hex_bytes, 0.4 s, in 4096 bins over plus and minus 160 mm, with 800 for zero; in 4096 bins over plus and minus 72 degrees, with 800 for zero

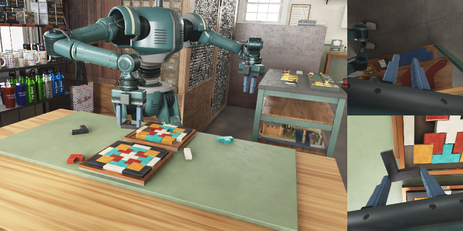R -140 327 968, 1 100 0, 98 -1 -19, 59. L 367 259 1331, 1 100 0, 65 0 -76, 24. Base. Camera 403, 2 29 96, 100 -5 0

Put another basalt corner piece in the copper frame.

7C99378BB8038068F081B800800800800800800C8A800800800
